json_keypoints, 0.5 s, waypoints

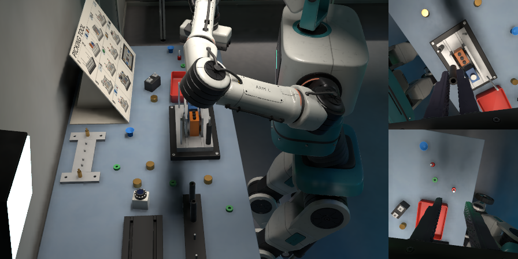R 400 -360 232, 0 0 -100, -98 -20 0, 42. L 345 58 234, 0 1 -100, 98 -21 0, 14. Base. Camera 236 1133 981, 9 -75 -65, -99 -14 2
{"right": {"points": [399.6, -359.6, 352.3, 430.2, -353.7, 232.3, 369.1, -366.1, 232.3]}, "left": {"points": [345.6, 57.2, 354.3, 362.0, 54.6, 234.3, 328.8, 61.6, 234.4]}, "base": [0.0, 0.0, 0.000]}

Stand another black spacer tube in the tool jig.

{"right": {"points": [399.8, -359.9, 352.1, 430.3, -353.7, 232.1, 369.2, -366.1, 232.1]}, "left": {"points": [355.2, -68.9, 334.7, 365.4, -71.3, 214.8, 345.8, -67.2, 214.7]}, "base": [0.2, 0.0, 0.000]}
